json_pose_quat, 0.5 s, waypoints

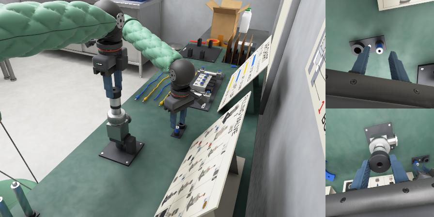R 711 -57 1026, 0 0 -100, 33 94 0, 40. L 917 35 844, 0 0 -100, -71 -71 0, 39. Camera 871 -671 1378, -1 83 -56, 100 4 3
{"right": {"position": [0.711, -0.057, 1.026], "rotation": [0.000, 0.166, 0.986, 0.000], "gripper": 0.040}, "left": {"position": [0.917, 0.035, 0.844], "rotation": [0.001, -0.924, 0.382, 0.001], "gripper": 0.039}}

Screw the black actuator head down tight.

{"right": {"position": [0.710, -0.057, 1.025], "rotation": [-0.001, 0.658, 0.753, 0.000], "gripper": 0.030}, "left": {"position": [0.917, 0.035, 0.831]}}
